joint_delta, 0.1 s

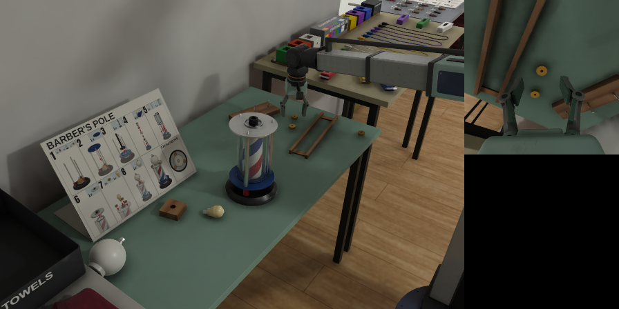R joints 102 79 174 174 0 -79 -142, -113 -778 70, 0 0 -100, 64 -77 0, 66. Torso joints 695. Base. Camera 1225 -81 893, -67 -49 -56, -59 80 0

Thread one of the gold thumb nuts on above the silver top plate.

R500486502502500514500484 B500500500
